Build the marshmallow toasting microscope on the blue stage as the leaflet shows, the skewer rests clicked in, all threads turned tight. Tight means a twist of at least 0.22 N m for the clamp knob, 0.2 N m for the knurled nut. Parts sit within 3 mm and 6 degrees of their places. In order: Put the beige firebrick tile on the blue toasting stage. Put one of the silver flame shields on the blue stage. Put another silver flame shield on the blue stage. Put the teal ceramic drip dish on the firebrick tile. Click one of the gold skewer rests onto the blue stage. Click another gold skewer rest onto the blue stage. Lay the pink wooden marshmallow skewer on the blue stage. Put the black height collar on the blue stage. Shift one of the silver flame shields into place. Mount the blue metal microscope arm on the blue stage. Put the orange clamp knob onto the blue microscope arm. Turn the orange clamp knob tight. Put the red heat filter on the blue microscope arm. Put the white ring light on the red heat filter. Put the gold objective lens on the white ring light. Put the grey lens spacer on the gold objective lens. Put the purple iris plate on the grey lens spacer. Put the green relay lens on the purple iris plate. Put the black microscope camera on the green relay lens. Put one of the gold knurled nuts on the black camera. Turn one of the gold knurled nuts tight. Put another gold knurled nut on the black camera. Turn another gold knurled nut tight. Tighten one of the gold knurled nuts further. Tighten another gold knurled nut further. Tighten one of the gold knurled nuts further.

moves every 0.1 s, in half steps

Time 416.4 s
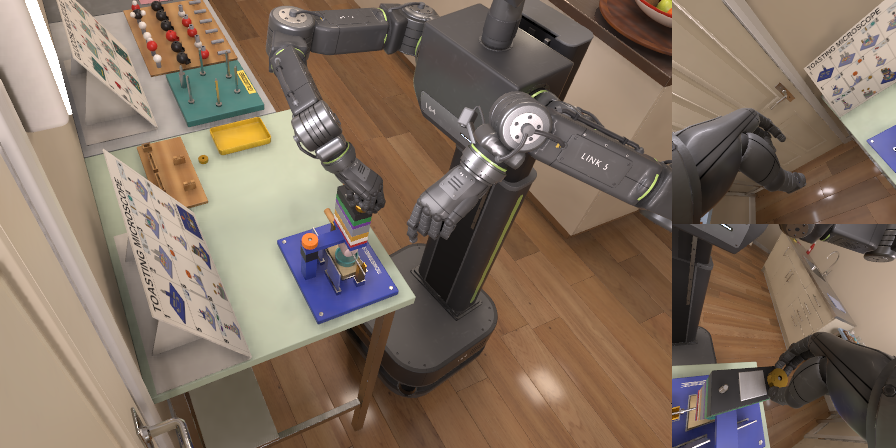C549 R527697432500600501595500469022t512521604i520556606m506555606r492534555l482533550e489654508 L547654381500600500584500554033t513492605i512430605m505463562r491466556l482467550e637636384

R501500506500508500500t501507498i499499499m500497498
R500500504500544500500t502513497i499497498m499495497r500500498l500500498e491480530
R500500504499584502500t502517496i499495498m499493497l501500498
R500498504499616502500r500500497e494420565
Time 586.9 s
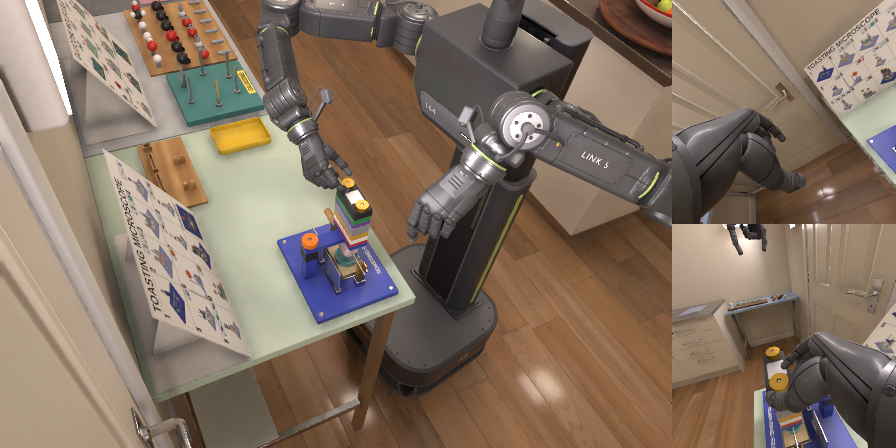C549 R520696447576565490486500401022t512516604i512564605m505536562r492534555l482533550e482663548 L547654382500600500584500554033t513492605i512430605m505463562r491466556l482468550e637636385

hold
hold
hold
hold
R502500501500486500500t500503500i500497500
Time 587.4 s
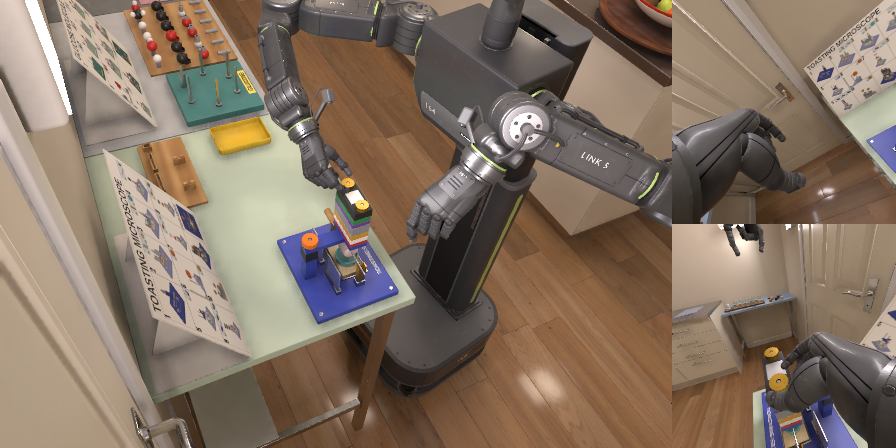C549 R520696446575565489485500401022t512516604i512564605m505536562r492534555l482533550e482662549 L547654382500600500584500554033t513492605i512430605m505463562r491466556l482467550e637636385

R501502498500474500500t501508499i501492499m500500498r500500499l500500499
R502504497500462500500t500503500i500497500m500501500r499500500l500499500
R502504497500458500500t500498500i500502500m500500501r500500501l500500501
R502504497498456499500r500500501l500500501
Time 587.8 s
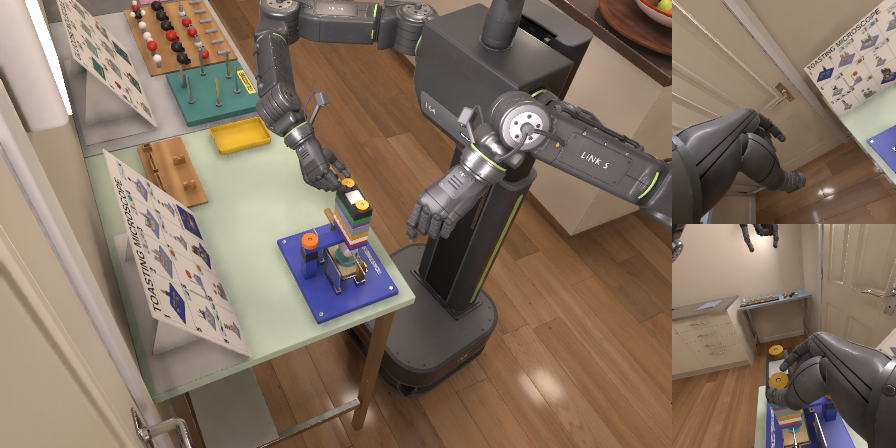C549 R520697446576565501501500400016t513519604i513560605m505537562r491533555l482532550e481666543 L547654382500600500584500554033t513492605i512430605m505463562r491466556l482467550e637636385

R502504497498456499500
R502504497498456499500e503514436
R504504498500456500500
R504502498500456500500
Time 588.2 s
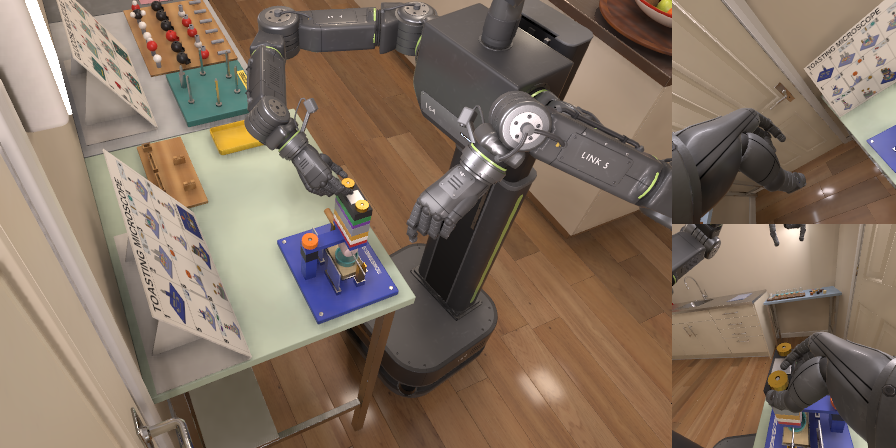C549 R520698446574564519525500403020t513517604i513562605m505536563r492534556l482533550e482669534 L547654382500600500584500554033t513492605i512430605m505463562r491466556l482468550e637636385

R504502498500458500500
R503500499500468500500
hold
hold
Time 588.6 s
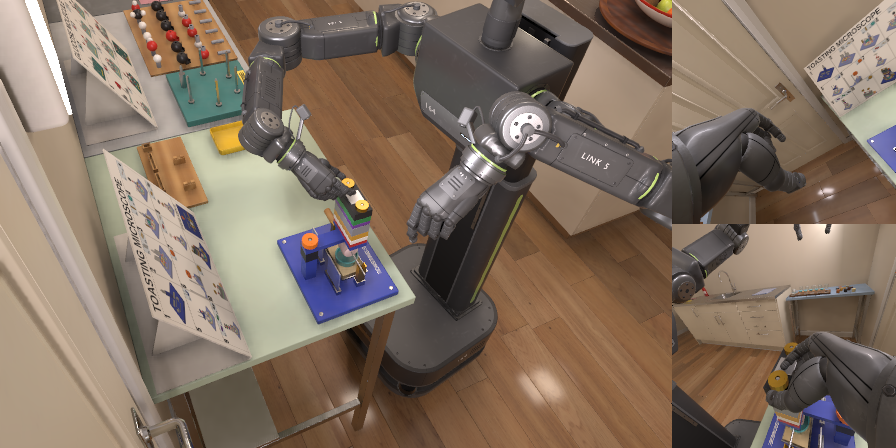C549 R520698446569564533543500410020t513517604i513562605m505536563r492534556l482533550e483670526 L547654381500600500584500554033t513492605i512430605m505463562r491466556l482468550e637636385

hold
hold
hold
hold
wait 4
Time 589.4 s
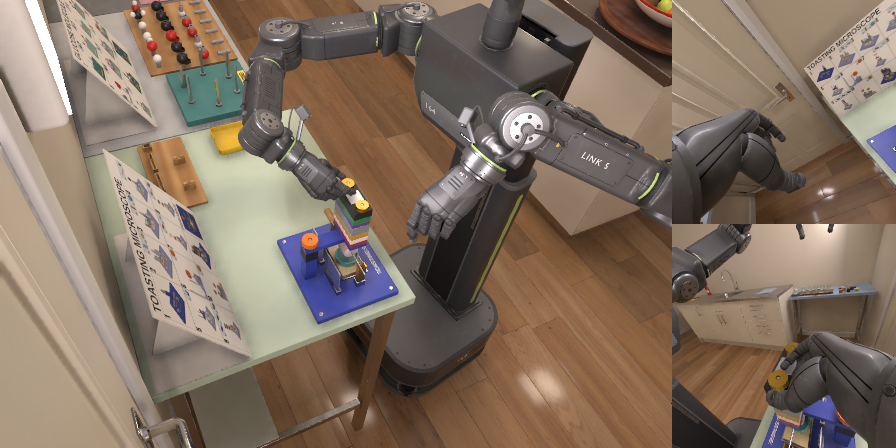C549 R520698446569564534544500410020t513517604i513562605m505536563r492534556l482533550e483670525 L547654382500600500584500554033t513492605i512430605m505463562r491466556l482467550e637636385

R501500503t500503500i500498500
R498502503500504500500t500505500i500496500
R498502503500514500500i500496500
R498502506500526500500t500504500i500496500
R499500509500536500500t500501500i500496500
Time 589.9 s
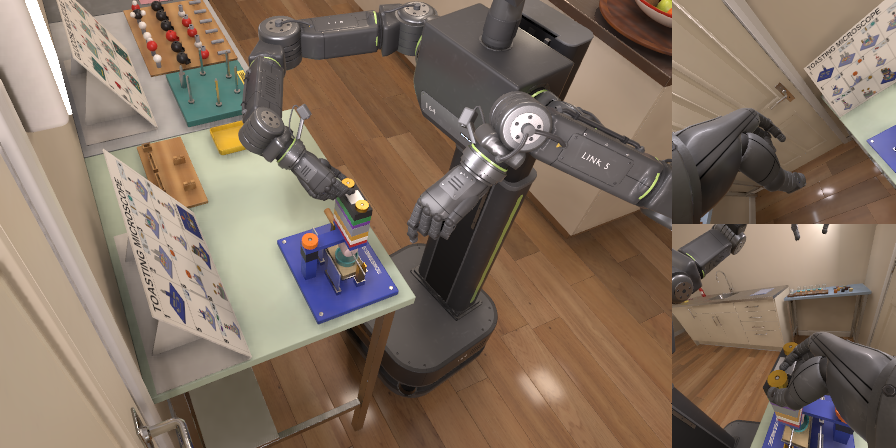C549 R520698446570564530539500408015t513520604i513559605m505536563r492534556l482533550e482670528 L547654381500600500584500554033t513492605i512430605m505463562r491466556l482468550e637636385

R498500511500540500500t500498500i499496500e493490557
R499500509500542500500t500498500i499496500
R499500509500540500500t500501500i499500500
R498500506500530500500t501514497i501488496m500500498r500500499l500500499
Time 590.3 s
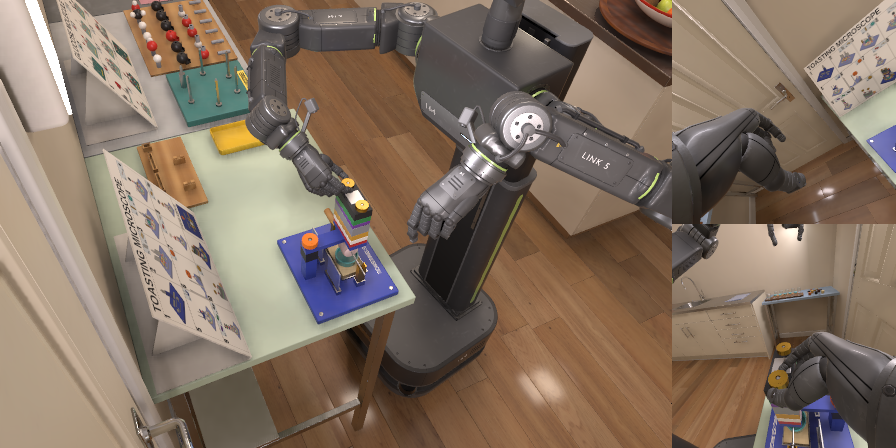C549 R520698446575564514518500402014t513519604i513557606m505536563r492534556l482533550e481669537 L547654382500600500584500554033t513492605i512430605m505463562r491466556l482468550e637636385

Rt503527491i504476490m500500497r500500497l501500498
Rt504533486i506468484
Rt503528488i502471486m500500497l501500498
Rt504529487i499470485m500500497r500500498l501500498
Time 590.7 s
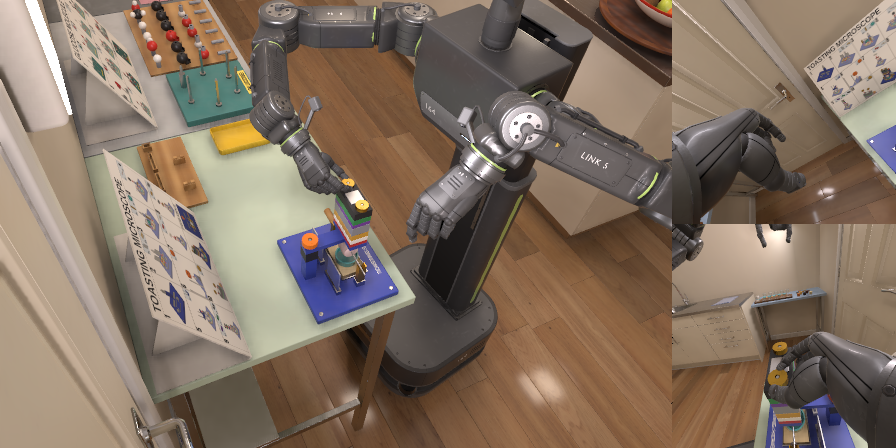C549 R520698446576564508511500401009t512524604i515555605m505536559r492533553l483533548e481668540 L547654382500600500584500554033t513492605i512430605m505463562r491466556l482467550e637636385

Rt505531486i503469484r500500498
R498502503500502500500m500500497r500500498l500500498
R498502503500510500500r500500498l500500498
R497502505500520500500
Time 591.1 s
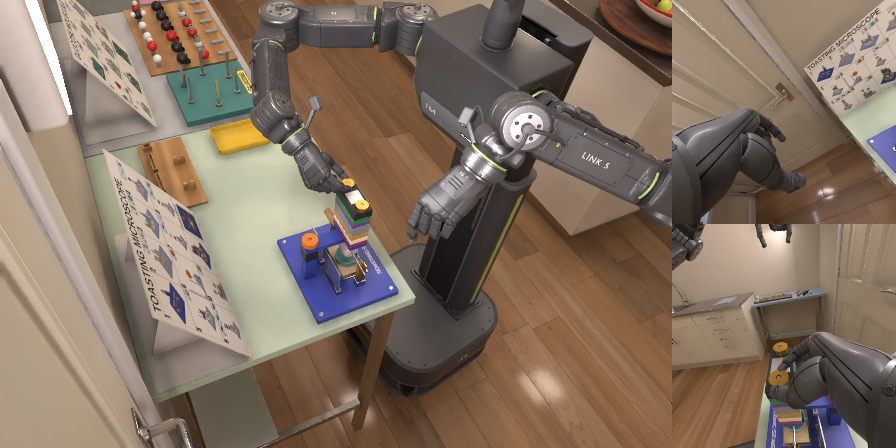C549 R520698446576564508510500400009t512524604i515555605m505536556r492533551l482533546e481668541 L547654382500600500584500554033t513492605i512430605m505463562r491466556l482468550e637636385

R498500506500528500500t507530486i504469484m500500498r500500498l500500498
R498500506500532500500
R498502506500534500500
R496500507497532501500m500501499r500501499l500501499
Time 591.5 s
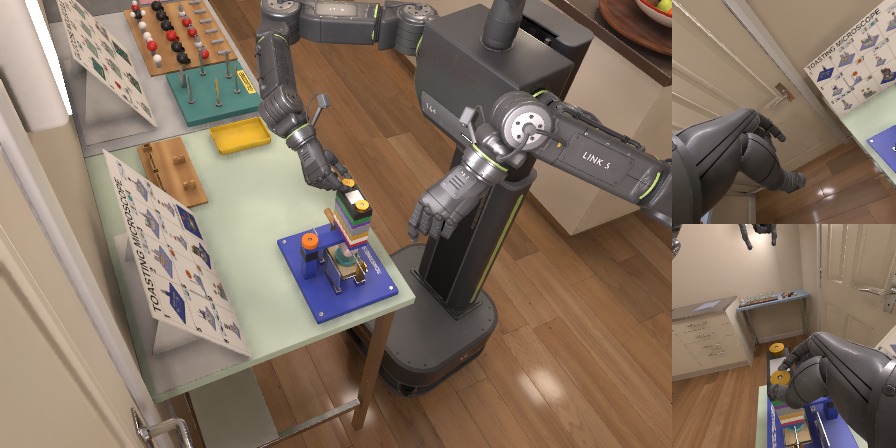C549 R520698446576564496495500400009t513524604i514555605m505536554r492533549l482533544e482666546 L547654382500600500584500554033t513492605i512430605m505463562r491466556l482468550e637636385

R494500506498524499500
hold
hold
Ri505470485r499501499l500501499
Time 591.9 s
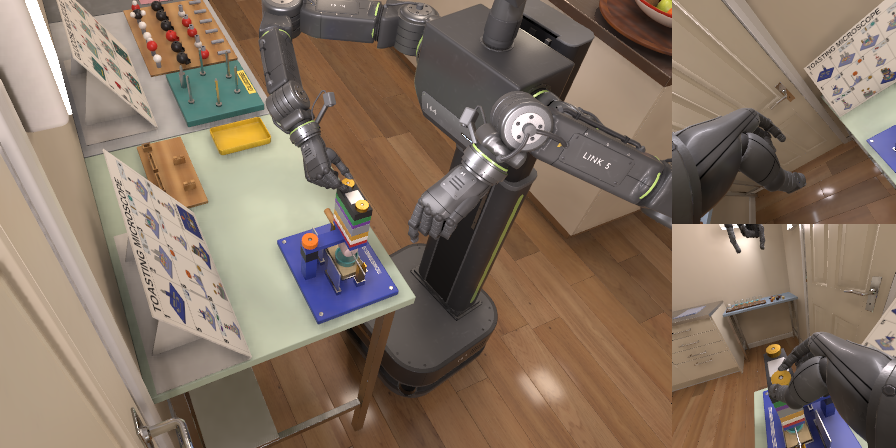C549 R521698447576564489485500401009t513524604i514555605m505537553r492534548l482534543e482665549 L547654381500600500584500554033t513492605i512430605m505463562r491466556l482468550e637636385

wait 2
Rt503516495i502484494
Rt501500500i501500500r501500501l500499501
Rt500499500i500501500
Rt500499500i499501500
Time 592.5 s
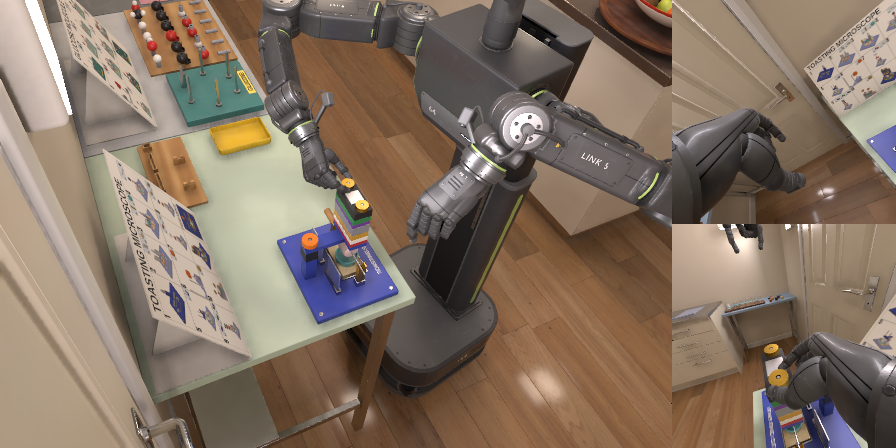C549 R520698447576564488485500401013t513522604i514557605m505537553r492535548l481534543e482665549 L547654382500600500584500554033t513492605i512430605m505463562r491466556l482468550e637636385

Rt499499500i499501500
Rt499498500i500502500
Rt499494500i499506500m500499503r499500502l501500501
Ri499507500m500500505l501499503
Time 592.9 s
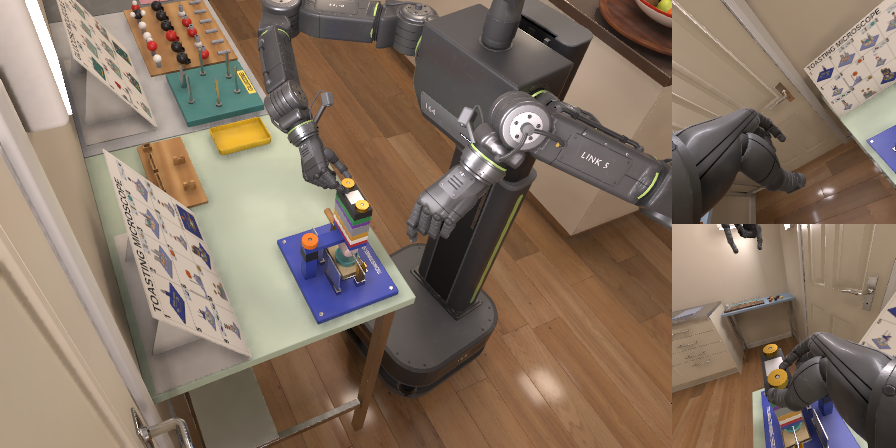C549 R519698447576564488484500401018t512518604i514561605m505537555r492535549l482534544e482665549 L547654382500600500584500554033t513492605i512430605m505463562r491466556l482468550e637636385

Rt500497500i499507500m500500505r500499505
Ri498506499m500500505r500500503l500499504
R502500501502492501500i498504500m500500504r500500503l500500503
R501500498502478501500m500500503r500500502e497508475
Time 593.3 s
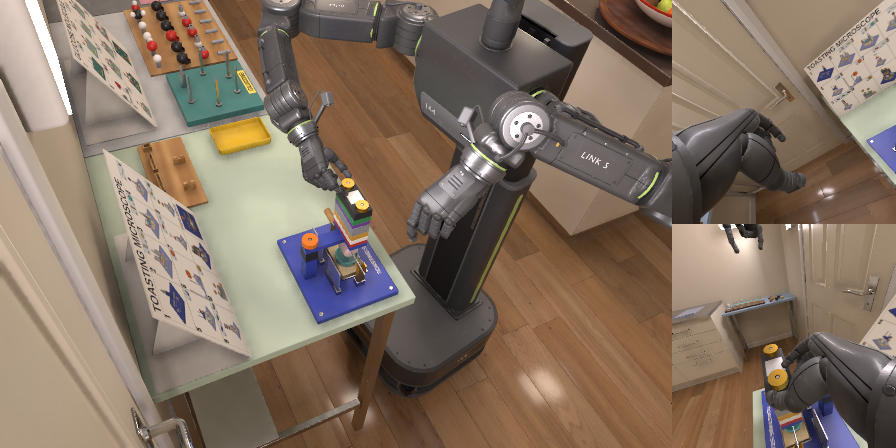C549 R519698447576564489486500401022t512516604i512566605m505537561r492534553l482533548e482665549 L547654382500600500584500554033t513492605i512430605m505463562r491466556l482468550e637636385

R502500497502466501500l500500501
R503500495500458500500r500500501l500500501
R503500495500454500500i499500500r500500501
R503500495500452500500
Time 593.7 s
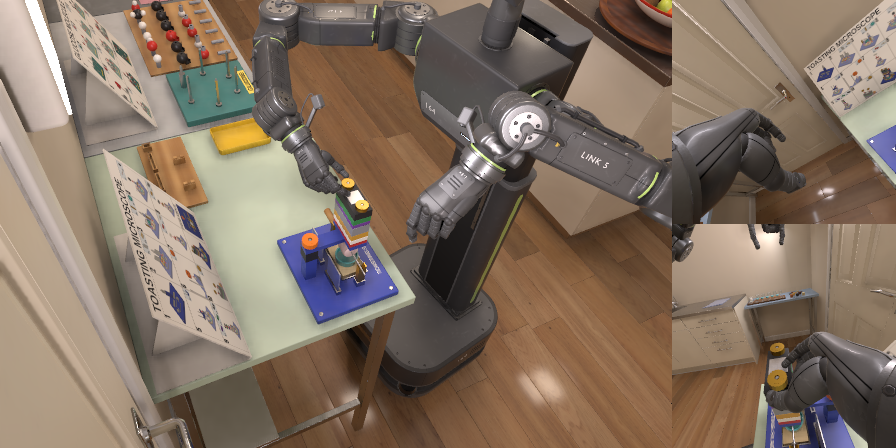C549 R519698446576565506508500400023t512516604i512566605m505537562r492534555l482533550e481667542 L547654382500600500584500554033t513492605i512430605m505463562r491466556l482468550e637636385

R504500498500452500500i500499500
R504500498500452500500
R506500499500452500500i500499500
R505500496500452500500e510504421
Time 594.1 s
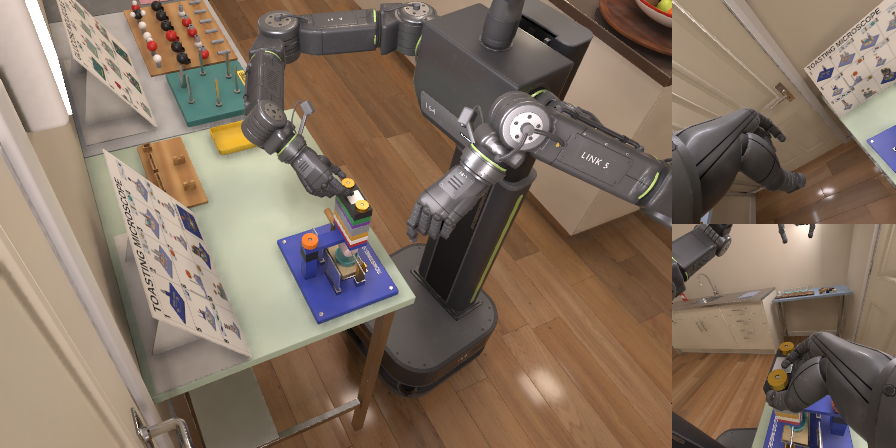C549 R519698446572565525533500406022t512516604i512565605m505537562r492534555l482533550e482670532 L547654382500600500584500554033t513492605i512430605m505463562r491466556l482467550e637636385

R504500498500460500500i500499500
R503500499500474500500
hold
hold
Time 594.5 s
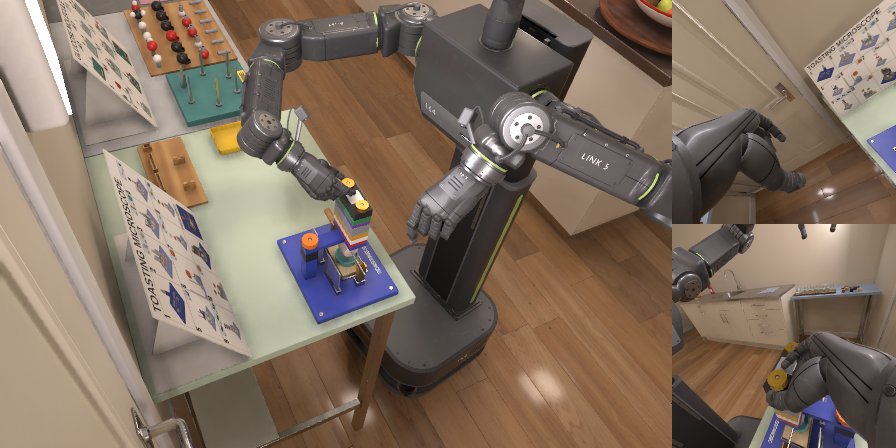C549 R519698446568564536546500411022t512516604i512564605m505537562r492534555l482533550e483670525 L547654381500600500584500554033t513492605i512430605m505463562r491466556l482468550e637636385

R502500504i500499500
hold
hold
Rt500504500i500495500
hold
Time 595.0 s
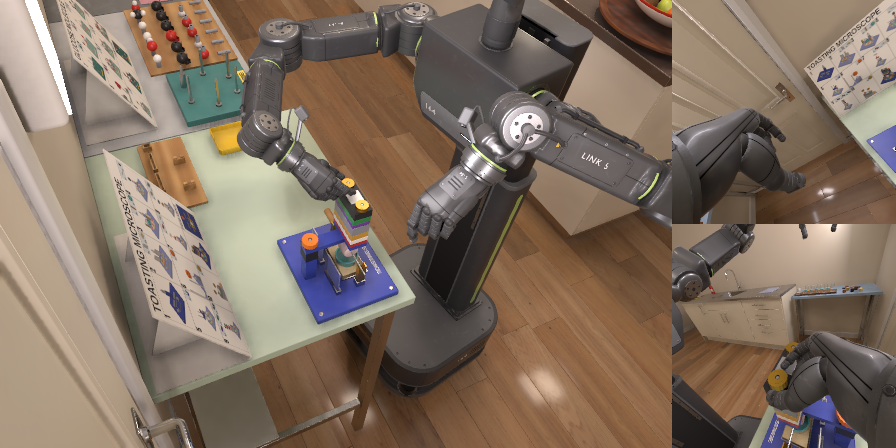C549 R520698446568564536547500412019t513518604i513562605m505537562r492534555l482533550e483670524 L547654381500600500584500554033t513492605i512430605m505463562r491466556l482467550e637636385

R501502503500510500500i500495500
R500502504500520500500t500503500i500495500
R498502506500528500500t500503500i500495500
R499500509500534500500t500498500i499495500
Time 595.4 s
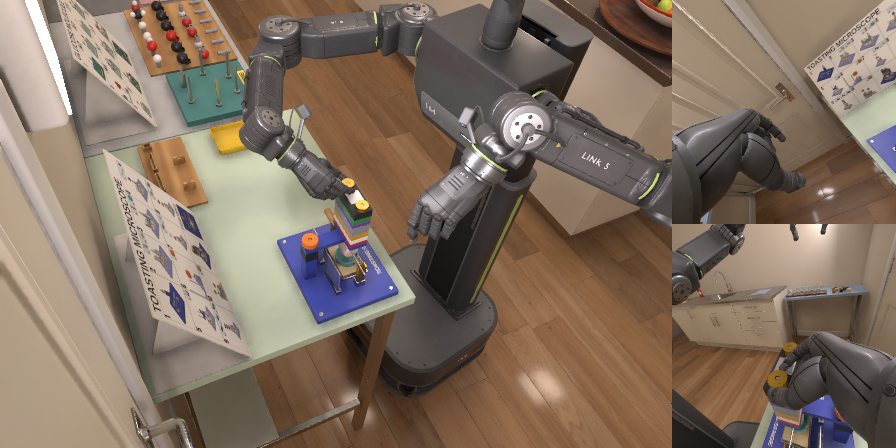C549 R520698446571564529538500407014t512520604i513557606m505537562r492534555l482533550e482670528 L547654382500600500584500554033t513492605i512430605m505463562r491466556l482468550e637636385

R499500509500534500500t500498500i499495500
R499500509500536500500i500495500
R499502509500536500500t501517496i502484495m500500499r500500499e496488552
R499502509500534500500t504533487i506469484m500500497r500500497l501500498
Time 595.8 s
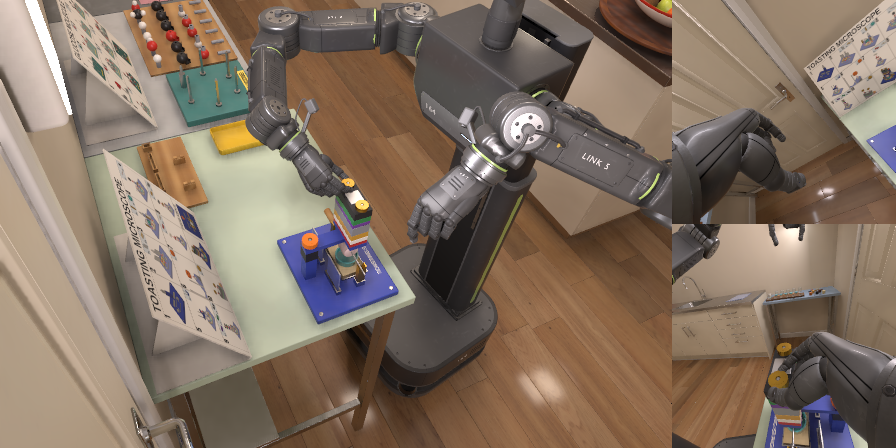C549 R520698446575564515519500402011t512522604i513554606m505537561r492534554l482533550e482670536 L547654381500600500584500554033t513492605i512430605m505463562r491466556l482468550e637636385

R497502508500524500500t506542477i508461473
Rm500500497
Rt507541478i508460473m500500497r500500498l501500498
R498500503500504500500t507539478i508459472r500500498
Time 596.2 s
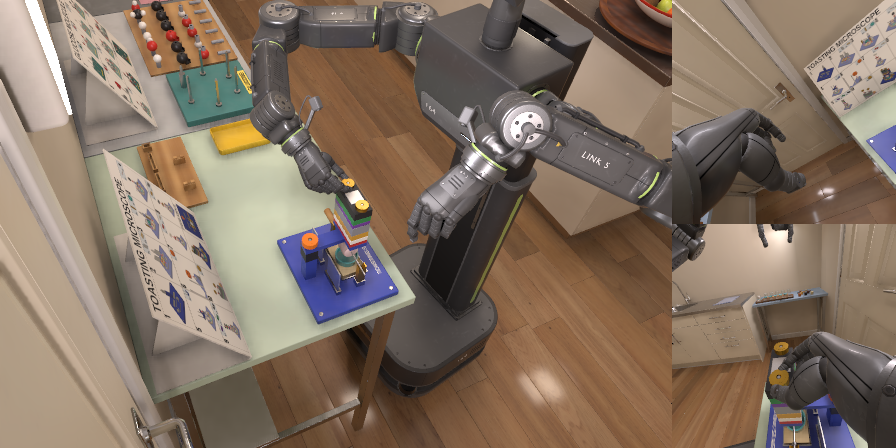C549 R520698447576564509512500401009t511525603i514555605m505537557r492534551l483533547e481668540 L547654382500600500584500554033t513492605i512430605m505463562r491466556l482468550e637636385

Rm500500497r500500498l500500498
hold
Rm500500498r500500498l500500498
R499500502500510500500t508537479m500500498r500500498
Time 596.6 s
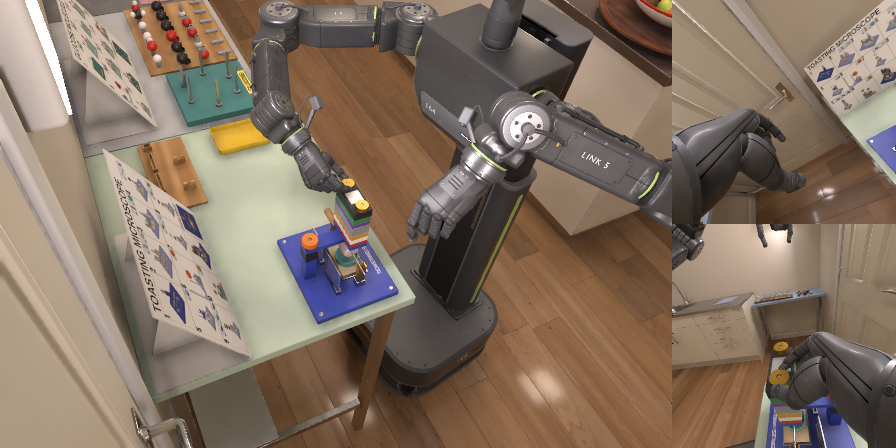C549 R520698447576564508511500401009t511525603i514556605m506537555r492534549l482533545e481668540 L547654382500600500584500554033t513492605i512430605m505463562r491466556l482468550e637636385

R498500503500520500500
R498500503500528500500
R497500505500532500500
R498500506500534500500m500501499r499501499l500501499
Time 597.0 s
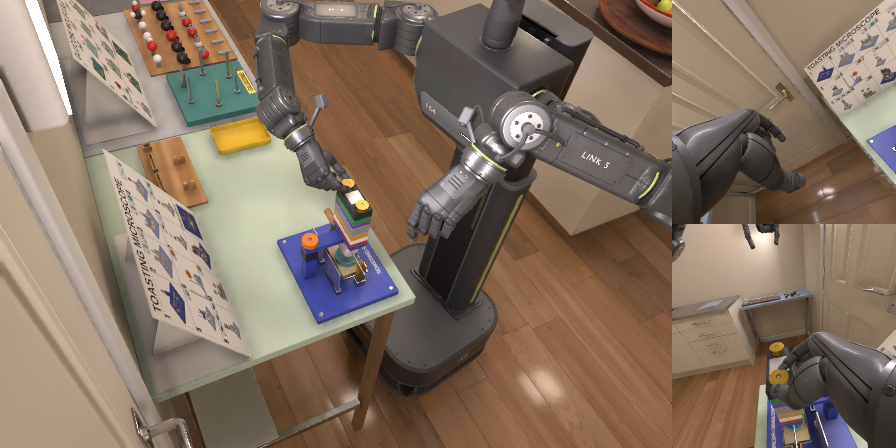C549 R520698447576564498498501400009t511525603i514556605m506537553r492534548l482533544e481667544 L547654382500600500584500554033t513492605i512430605m505463562r491466556l482468550e637636385

R498500506500532500500
R500500504498524499500
R498498503
hold
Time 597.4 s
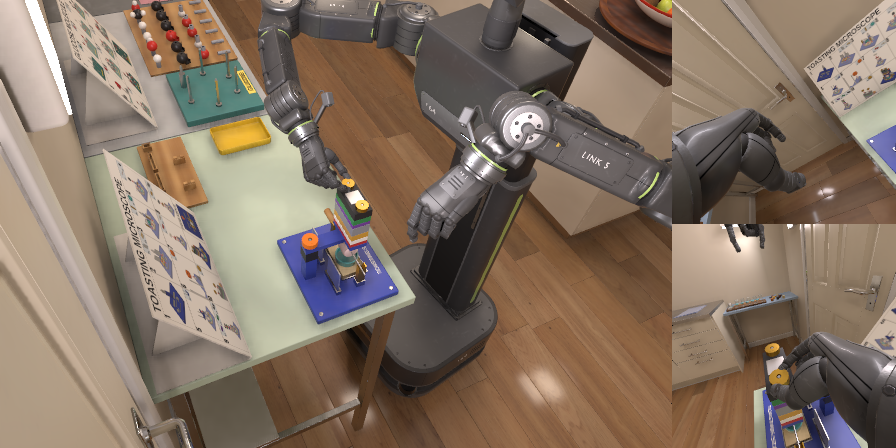C549 R520698447576564489486500401009t511525603i514556605m505538553r491535548l482534543e482665549 L547654382500600500584500554033t513492605i512430605m505463562r491466556l482467550e637636385

Ri508457472r500501499l500501500
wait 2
Rt504521492i503475490
Rt501500500i500499500r500499500l500499500
Rt500499500i500501500
Rt500499500i500502500
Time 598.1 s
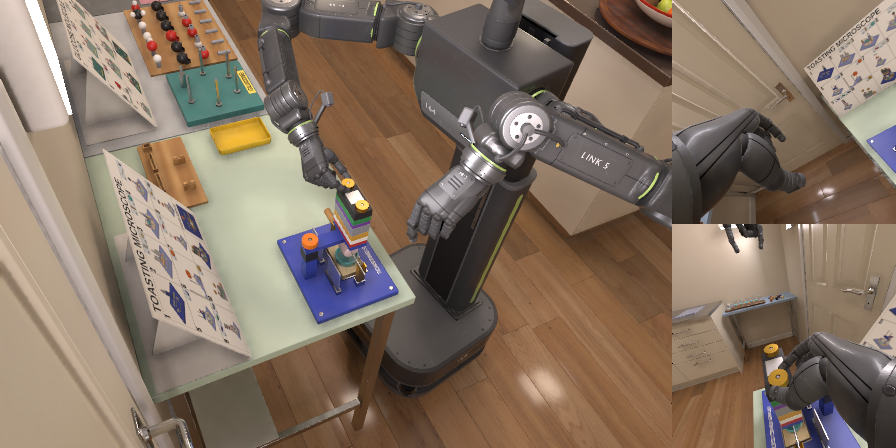C549 R520698447576564489485500401013t512523604i514558606m505538552r491535547l481534543e482665549 L547654382500600500584500554033t513492605i512430605m505463562r491466556l482467550e637636385

Rt500499500i500502500
Rt500499500i500502500
Rt500493500i499505499m500499504r500500503l501500501
Rt501494501m500498506r500499503l501499504
Ri499503500m500498506r500499506
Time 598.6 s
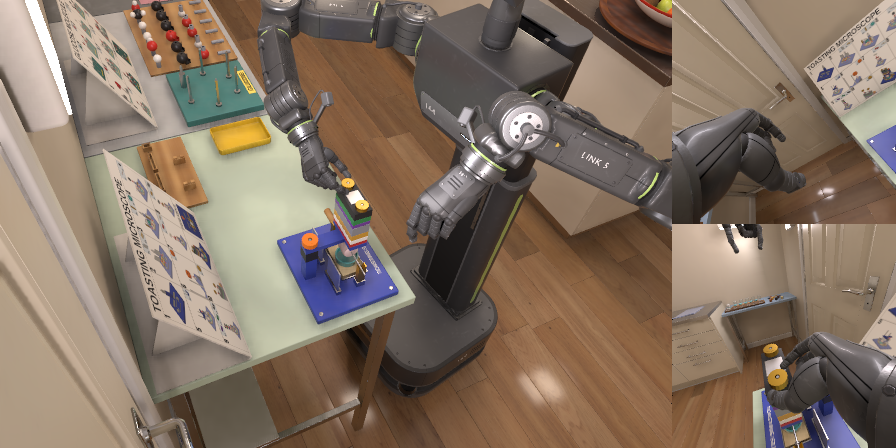C549 R519698447576564488485500401020t512517604i513563605m506536557r492534550l482533546e482665549 L547654382500600500584500554033t513492605i512430605m505463562r491466556l482467550e637636385

Ri499500500m500500505
R502500501502492501500m500501504
R503500499502480501500r500500502l500500501
R502500497502466501500l500500501
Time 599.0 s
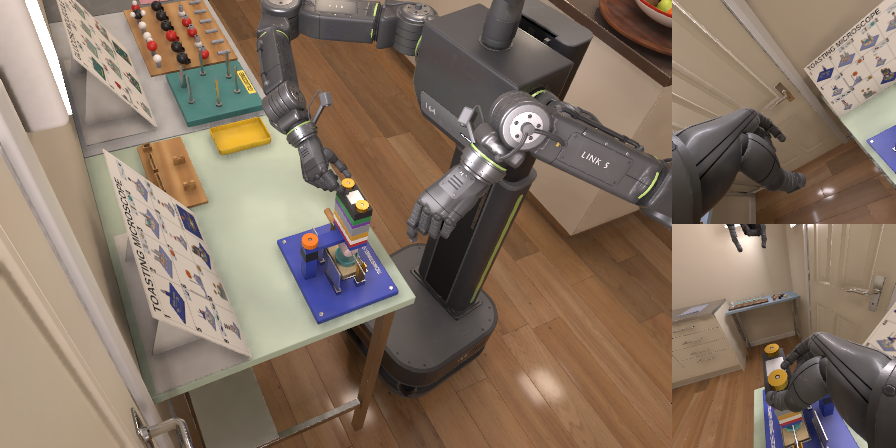C549 R519698447576564493490501400022t512516605i513563605m505537562r492533554l482533548e482665548 L547654382500600500584500554033t513492605i512430605m505463562r491466556l482468550e637636385

R503500495500458500500l500500501e497520448
R503500495498456499500r500501501l500500501
R505500496498454499500i499500501l500500501
R504498498500454500500i499501501l501500502
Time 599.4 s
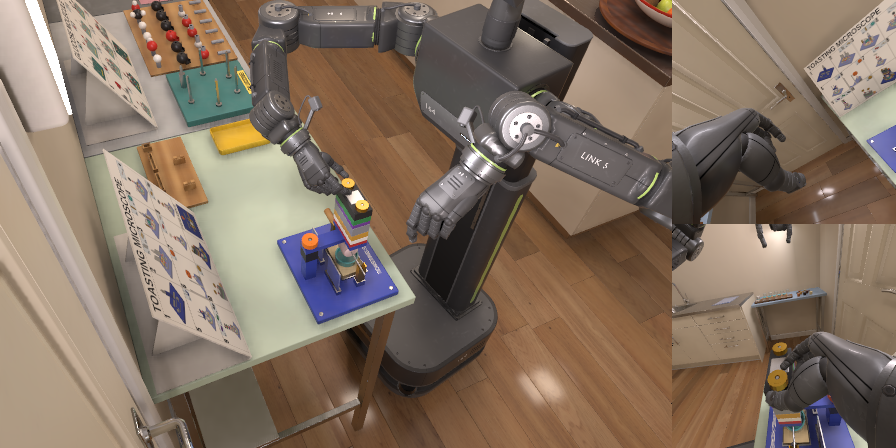C549 R520698446576564511514500401021t512516605i513562605m506537562r492534555l482533549e481668540 L547654382500600500584500554033t513492605i512430605m505463562r491466556l482467550e637636385

R504500498500454500500
R504500498500454500500l500500501
R505500496500454500500
R504500498500460500500
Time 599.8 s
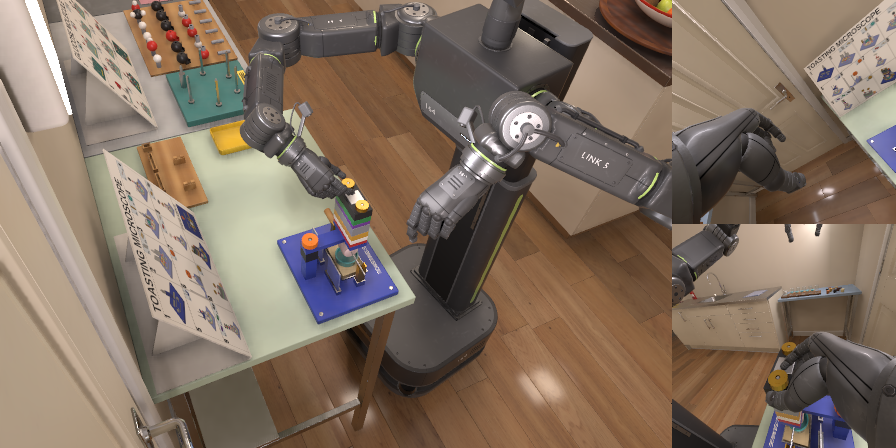C549 R520698446571564529538500408021t512516605i512563606m506537562r492534555l482532550e482671530 L547654382500600500584500554033t513492605i512430605m505463562r491466556l482468550e637636385

hold
hold
Ri500501499
R502500504
hold
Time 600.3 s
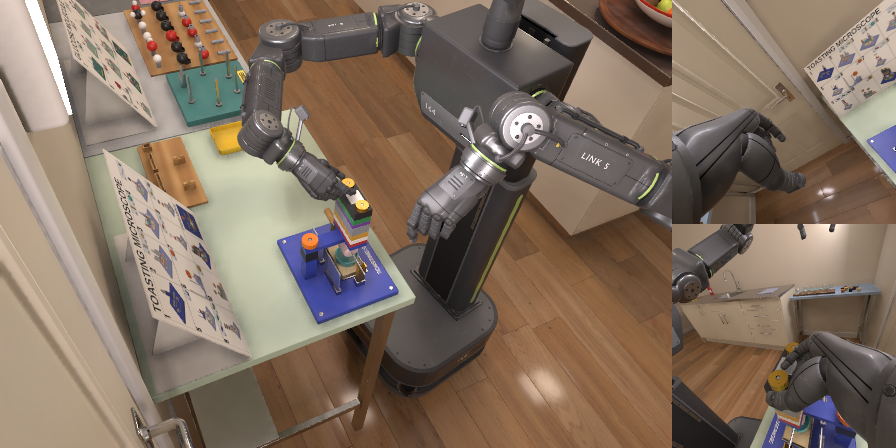C549 R520698446568564535546500411022t512516605i512563605m506537562r492534555l482532550e483671525 L547654382500600500584500554033t513492605i512430605m505463562r491466556l482468550e637636385

hold
R501502503t500505500i500496500
R501502503500502500500e499494497
R500502504500514500500t500505500i500496500
R498502506499526502500t500504500i500496500
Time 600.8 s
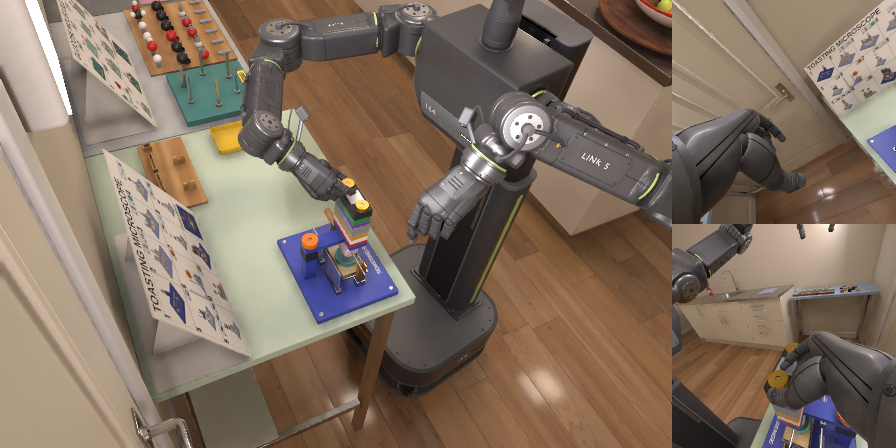C549 R520698446569564534544500410016t512520605i513561605m506537562r492534555l482532550e483670525 L547654381500600500584500554033t513492605i512430605m505463562r491466556l482468550e637636385

R499502509499538502500t500499500i500496500
R499502509500540500500t500499500
R499502509500530500500i499496500
hold
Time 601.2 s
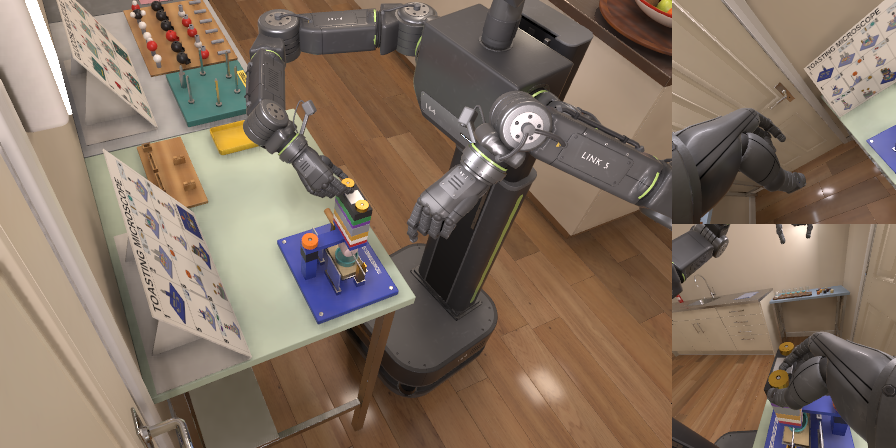C549 R520698446574564520526500403015t512519605i513558605m506537562r492534555l482532550e482670534 L547654382500600500584500554033t513492605i512430605m505463562r491466556l482468550e637636385

Ri499498500
Rt501510498i501492498r500500499l501500499
Rt502523493i502480493m500500498r500500497l501500498
Rt504533486i505469485m500500497
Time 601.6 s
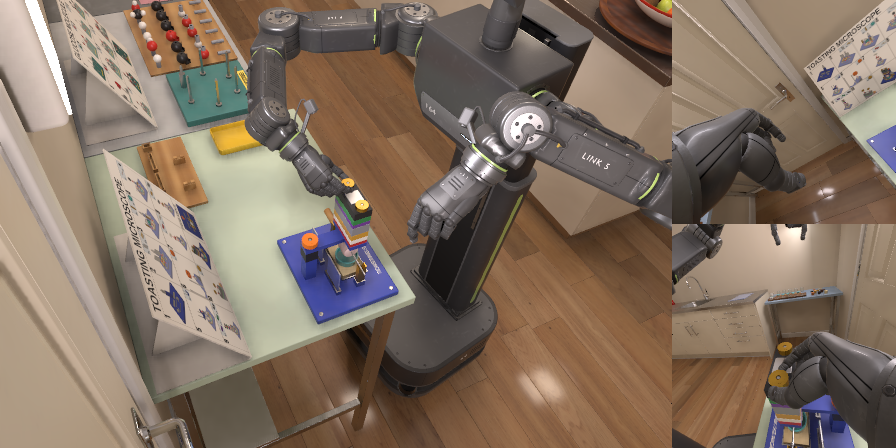C549 R520698446574564518523500403011t513523604i513556605m506537561r492534554l482532549e482670535 L547654381500600500584500554033t513492605i512430605m505463562r491466556l482467550e637636385

R500502504500504500500t504535483i505467482l501500498
R500502504502516501500t504535483i506466482m500500497r500500498l501500498
R498502506502528501500r500500498
R500500507502528501500m500500497r500500498l500500498
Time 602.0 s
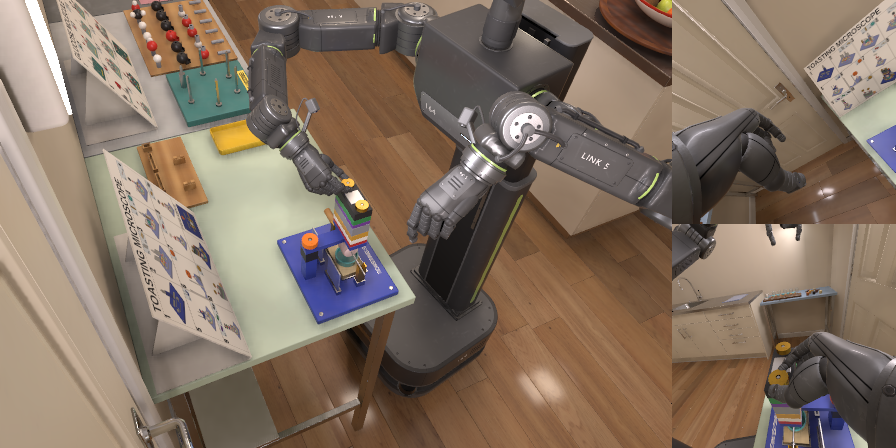C549 R520698446575564513517500401010t513524604i514555605m506537558r492534552l483533547e481669538 L547654382500600500584500554033t513492605i512430605m505463562r491466556l482468550e637636385

R501500506500518500500r500500498l500500498
hold
Rm500500498r500500498l500501498
hold
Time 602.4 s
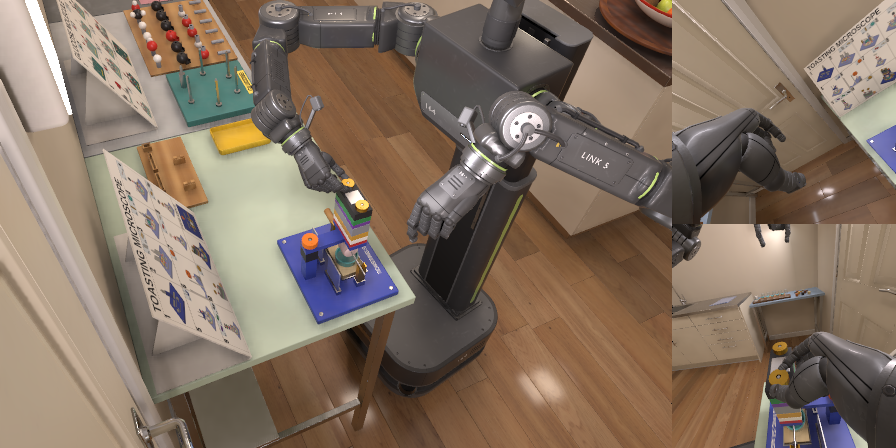C549 R520698447576564507509500400009t512525604i514555605m506537555r492534549l482533544e481669541 L547654382500600500584500554033t513492605i512430605m505463562r491466556l482467550e637636385

hold
R500500504500514500500i505466481m500501498r500501499l500501499e500488519
R500500504500526500500
R500500504500526500500
R500500504
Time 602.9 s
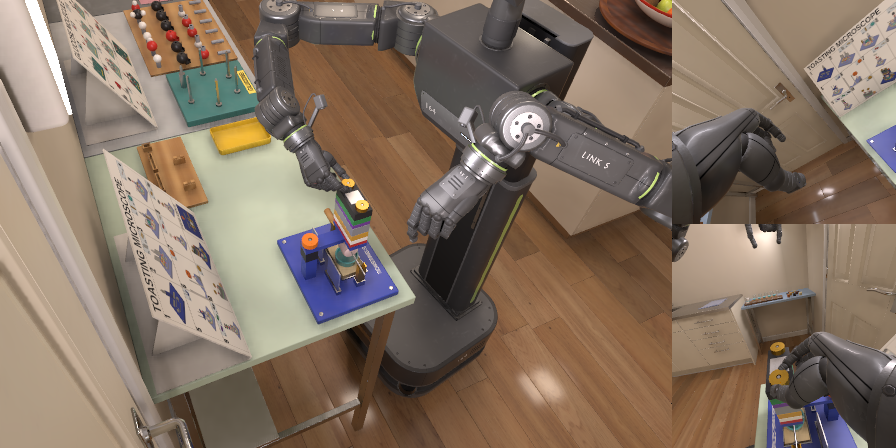C549 R520698447576565500500501400009t511525604i514555605m506538553r492535548l482534543e481667544 L547654382500600500584500554033t513492605i512430605m505463562r491466556l482468550e637636385

Rt507533483r499501499l500501500
hold
hold
hold
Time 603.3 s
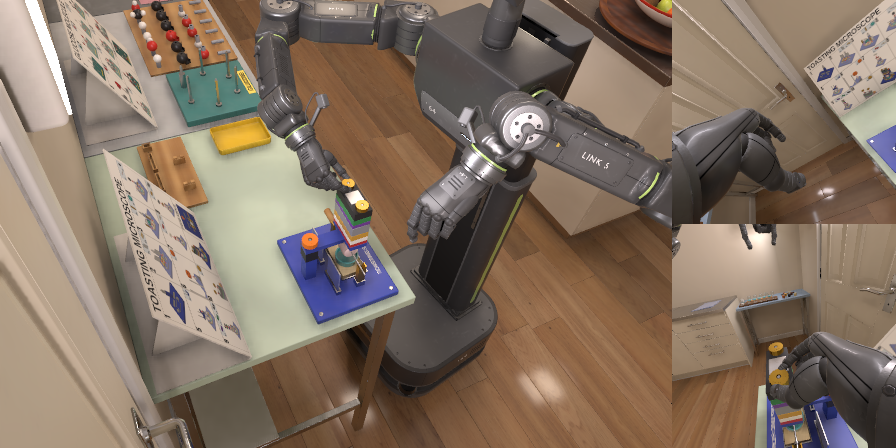C549 R520698447576564498497501400009t511525604i514556605m506538553r491536547l482535543e481666545 L547654382500600500584500554033t513492605i512430605m505463562r491466556l482467550e637636385

R500502504499514502500
R500502504499526502500
R498500506500526500500
hold
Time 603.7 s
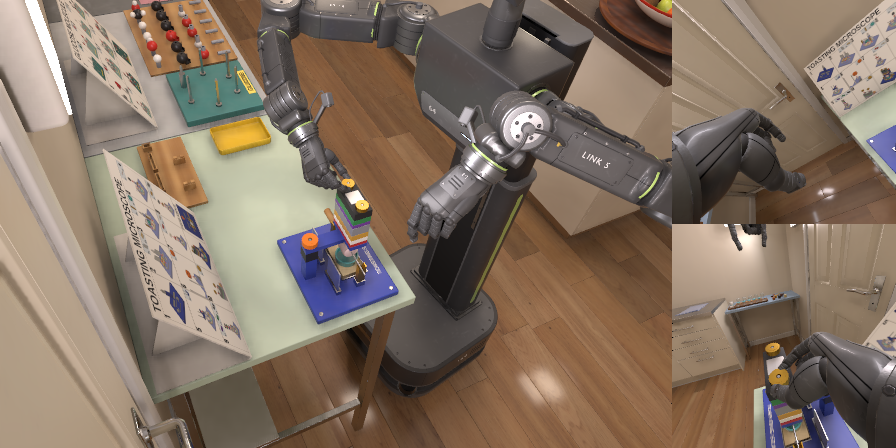C549 R520698447576565490487501401009t511525603i514556605m506538553r491536547l482535543e482665548 L547654382500600500584500554033t513492605i512430605m505463562r491466556l482467550e637636385

hold
R499500502
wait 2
Rt506526490i503473488
Rt502509498i500490498
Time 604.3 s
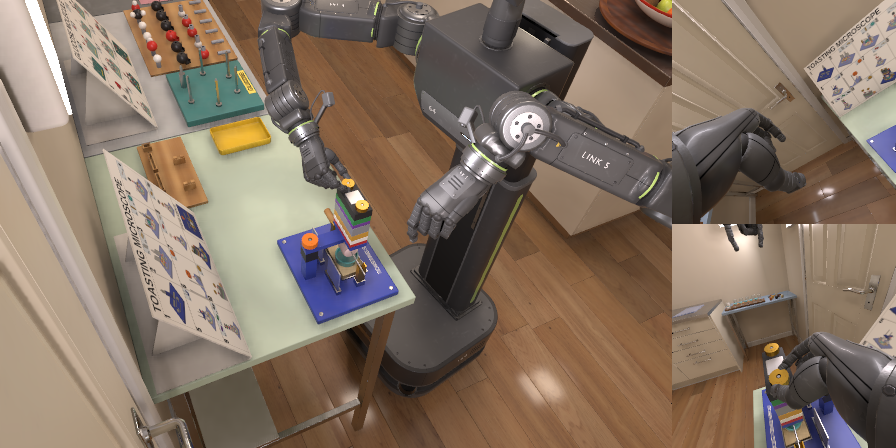C549 R520698447576564489485501401009t511525603i514556605m506538553r491536547l482535543e482664549 L547654382500600500584500554033t513492605i512430605m505463562r491466556l482467550e637636385

Rt500499500i500501500
Rt500499500
Rt500499500i500502500
Rt500498500i500502500
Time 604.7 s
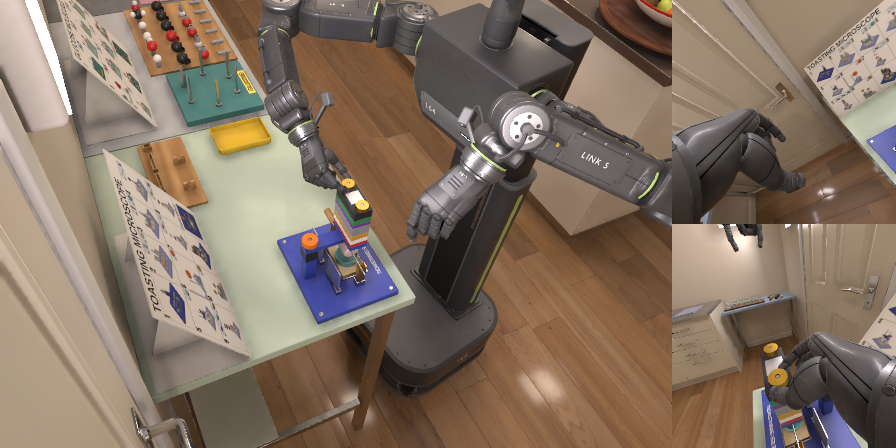C549 R520698447576564489485501401013t511522604i515558605m506538553r491536547l482535543e482664549 L547654382500600500584500554033t513492605i512430605m505463562r491466556l482468550e637636385

Rt500494500i500506500m500500501r500500501l500499501
Rt501493500i499507500m500499505r500499504l500500502
Ri498507500r500499503l500499503
Rt501498501i498506500m500500505r500499505
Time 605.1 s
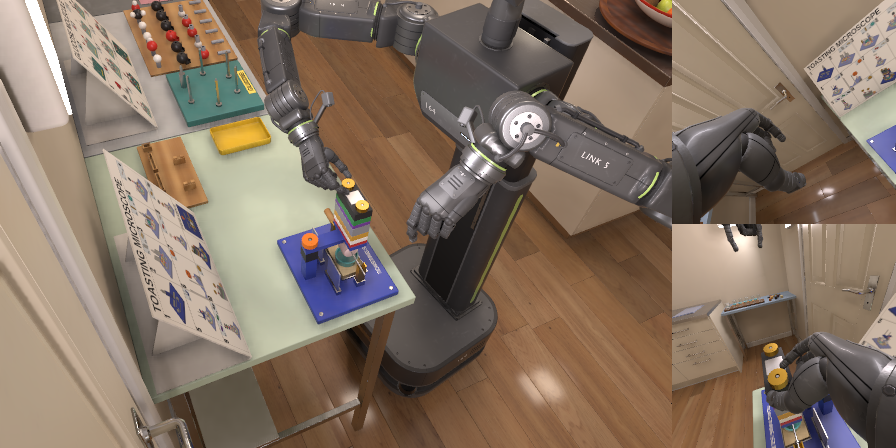C549 R520698447576564489485501401022t512516604i514563605m506537557r491535551l481534546e482664549 L547654382500600500584500554033t513492605i512430605m505463562r491466556l482468550e637636385

R502500501499498502500i497505500m500500505l501498504
R500500500499486502500i497505500r500499504
R499500497500472500500m500499503r500500502
R500500496500462500500l500500502
